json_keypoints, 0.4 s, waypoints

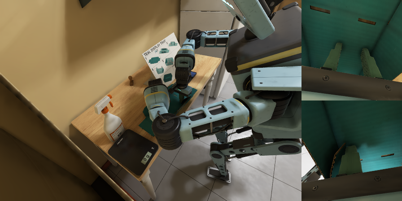R 394 47 23, -2 -1 -100, 95 -30 -1, 0. L 489 133 16, -6 -20 -98, 95 -31 0, 40. Base. Camera 247 677 658, 37 -62 -69, -90 -41 -12
{"right": {"points": [395.8, 48.1, 143.4, 384.5, 50.4, 23.6, 403.5, 44.3, 23.3]}, "left": {"points": [496.3, 157.2, 133.7, 517.5, 124.2, 16.4, 460.3, 142.8, 16.2]}, "base": [0.0, 0.0, 0.000]}

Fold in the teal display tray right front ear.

{"right": {"points": [422.9, 38.1, 183.4, 410.6, 40.4, 63.6, 430.3, 34.2, 63.3]}, "left": {"points": [496.0, 157.2, 118.3, 517.1, 124.5, 0.9, 460.0, 143.2, 0.8]}, "base": [0.1, -0.5, 0.000]}
